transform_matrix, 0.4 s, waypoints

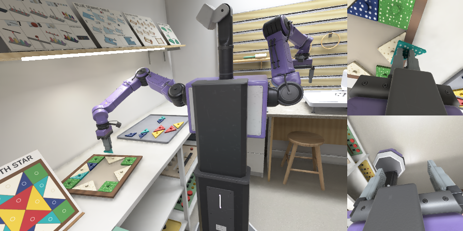R 474 -346 323, 0 0 -100, 0 -100 0, 94. L -93 652 76, 0 -1 -100, 97 25 0, 13. Base. Camera -834 -142 564, 86 41 -32, 40 -91 -11
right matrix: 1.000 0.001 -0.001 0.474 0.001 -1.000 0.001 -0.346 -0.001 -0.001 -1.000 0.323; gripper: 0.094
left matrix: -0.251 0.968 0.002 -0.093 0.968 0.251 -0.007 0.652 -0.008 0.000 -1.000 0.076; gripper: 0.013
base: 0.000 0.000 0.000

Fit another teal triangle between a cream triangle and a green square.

right matrix: 1.000 0.001 0.001 0.474 0.001 -1.000 0.000 -0.346 0.001 0.000 -1.000 0.323
left matrix: -0.354 0.935 0.001 -0.151 0.935 0.354 -0.003 0.653 -0.003 0.000 -1.000 0.057; gripper: 0.000
